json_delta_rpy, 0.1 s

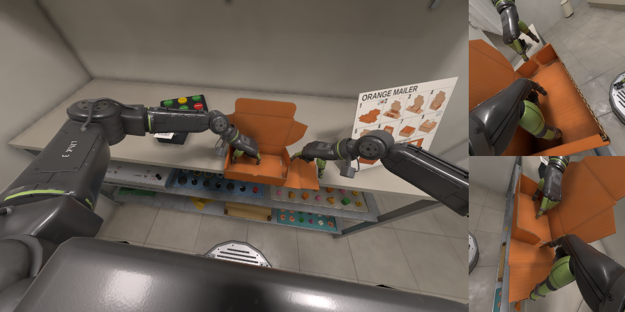R 443 -211 908, 1 -1 -100, 52 85 0, 72, tips 15 -12 123, 15 105 123, 6 44 74, -10 40 67, -21 39 60. L 457 9 876, 0 -1 -100, -7 100 -1, 57, tips 15 4 124, 16 -92 126, 6 -44 73, -10 -41 65, -22 -39 59. Base. Head 8 54. Camera 91 9 1407, 59 8 -80, 14 -99 0

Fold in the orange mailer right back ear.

{"right": {"position": {"x": -1.8, "y": 9.5, "z": -0.2}, "index": {"index_x": 0.3, "index_y": -1.1, "index_z": 0.0}}, "left": {"grip": 0.55}}
